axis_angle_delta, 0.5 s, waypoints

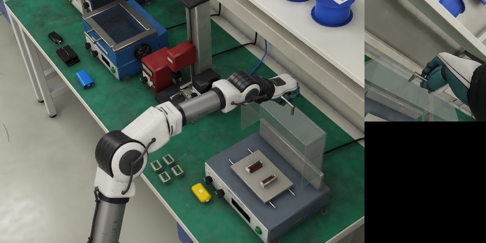R 442 -861 405, 0 -30 -95, 0 -95 30, 5, tips 15 36 124, 24 56 125, 6 56 125, -10 40 66. Camera -471 16 1701, 59 -33 -74, -56 -83 -7

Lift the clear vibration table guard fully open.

position: 0.0 -2.6 0.3; rotation: -0.96 -0.27 0.05 0.3; gripper: 0.0; thumb: 0.0 0.4 0.0; index: 0.0 0.0 0.1; middle: 0.0 -0.1 0.0; ring: 0.0 0.0 0.0
